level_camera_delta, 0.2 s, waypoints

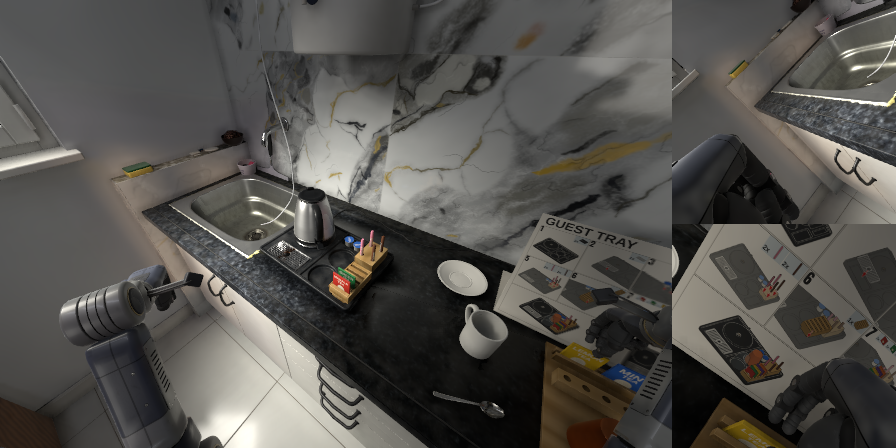R 568 523 248, -7 99 -10, 60 12 79, 18, tips 15 31 124, 24 64 125, 6 63 125, -10 40 66, -21 39 60. L -383 467 334, -12 97 22, 48 25 -84, 0, tips 21 -44 80, 17 -48 125, 6 -44 74, -10 -40 66, -22 -39 60. Base. Camera 1473, 0 61 80, 100 0 0

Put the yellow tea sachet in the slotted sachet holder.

R499513499500500500492t500504500i500496500m500495500r500500500l500500500 L500500500500500500500t501500500i500500500m500500500r500500500l500500500 B500500500
